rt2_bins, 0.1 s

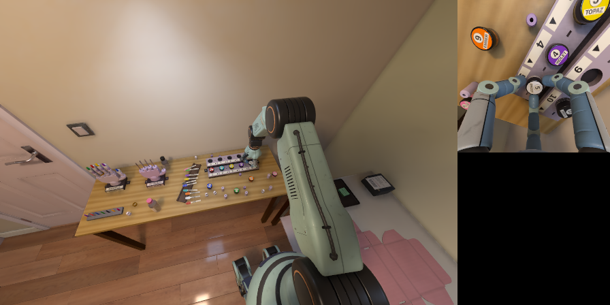R 536 -109 731, 0 0 -100, 100 -9 0, 31, tips 0 -23 147, 21 12 146, -20 12 146. Base. Camera 46 187 1506, 61 -19 -77, -30 -95 0

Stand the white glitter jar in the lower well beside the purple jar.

0 128 128 128 128 128 128 193 128 128 128 128 129 128 127 128 128 128 128 128
